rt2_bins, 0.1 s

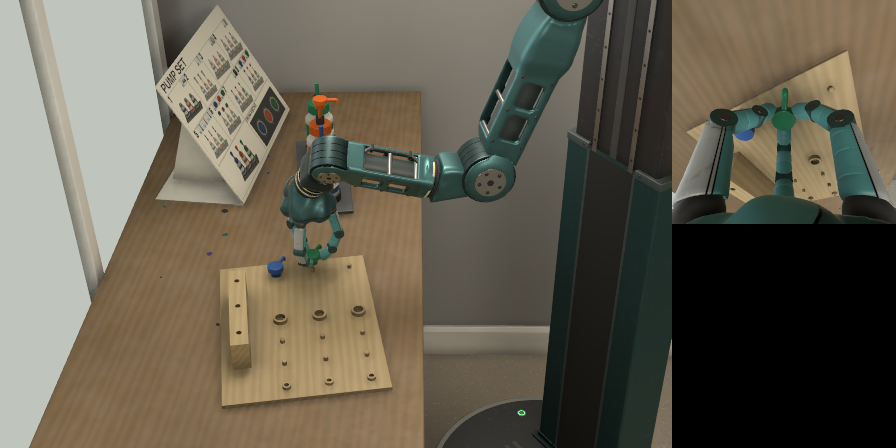R 428 -228 44, 0 0 -100, -15 99 0, 22, tips 0 -20 152, 17 10 151, -17 10 151. Base. Camera 1084 1072 1094, -40 -73 -56, -86 51 -5

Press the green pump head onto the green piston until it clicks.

0 122 118 141 129 128 120 242 128 128 128 128 128 128 128 128 128 128 128 128
